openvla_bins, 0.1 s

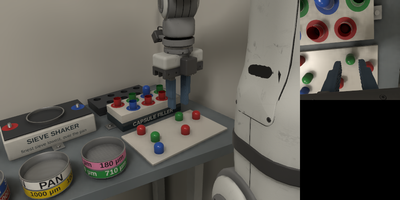R 68 3 599, 5 91 40, 83 -26 50, 29. Camera 305, -5 -91 -41

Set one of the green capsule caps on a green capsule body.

128 130 128 128 128 128 67
